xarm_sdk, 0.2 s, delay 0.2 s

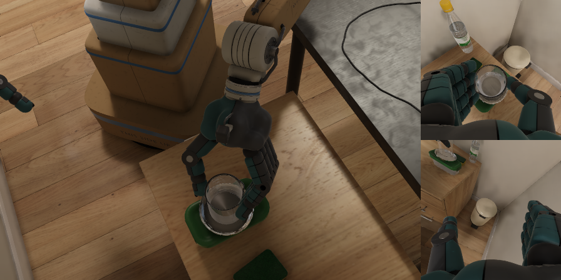R 613 -20 236, 56 62 -55, 83 -38 41, 156, tips 0 -96 181, 43 93 184, 14 93 184, -14 93 184, -43 93 184. L 584 475 175, 69 3 -72, 4 -100 0, 63, tips 0 46 180, 43 -42 183, 14 -42 183, -14 -43 183, -43 -42 183. Camera 831 602 934, -39 -22 -89, -33 94 -9
right.set_servo_cartesian([612.8, -19.7, 236.2, 143.5, -47.0, 93.6])
right.set_gripper_position(850)
right.move_thumb(0.0, -95.8, 180.6)
right.move_index(42.7, 92.9, 183.7)
right.move_middle(14.2, 92.9, 183.7)
right.move_ring(-14.2, 92.9, 183.7)
right.move_little(-42.7, 92.9, 183.7)
left.set_servo_cartesian([584.0, 475.4, 174.6, -179.6, -43.8, 1.9])
left.set_gripper_position(341)
left.move_thumb(0.0, 46.1, 180.0)
left.move_index(42.7, -42.5, 183.2)
left.move_middle(14.2, -42.5, 183.2)
left.move_ring(-14.2, -42.5, 183.2)
left.move_little(-42.7, -42.4, 183.2)

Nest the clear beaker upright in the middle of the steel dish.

right.set_servo_cartesian([612.8, -19.6, 236.3, 143.5, -47.0, 93.7])
left.set_servo_cartesian([584.2, 473.2, 166.7, -179.6, -43.8, 1.9])
left.set_gripper_position(262)
left.move_thumb(0.0, 35.4, 178.1)
left.move_index(42.7, -37.3, 182.5)
left.move_middle(14.2, -37.3, 182.5)
left.move_ring(-14.2, -37.3, 182.5)
left.move_little(-42.7, -37.3, 182.5)
